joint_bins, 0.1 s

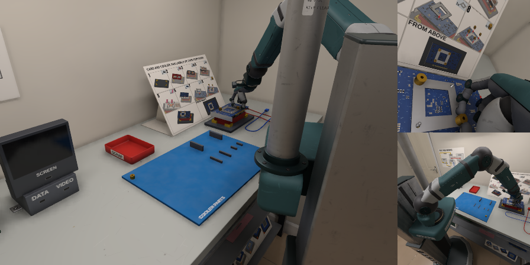R joints -29 56 81 6 0, 654 343 66, 0 0 -100, 88 48 0, 0, tips 10 37 106, 27 55 108, 6 44 69. Torso joints 714. Base. Camera -473 200 478, 87 25 -43, 29 -96 2

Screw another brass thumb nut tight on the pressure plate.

128 128 128 128 128 0 128 128 128 128 128 128 128 128 128 128 128 128 128
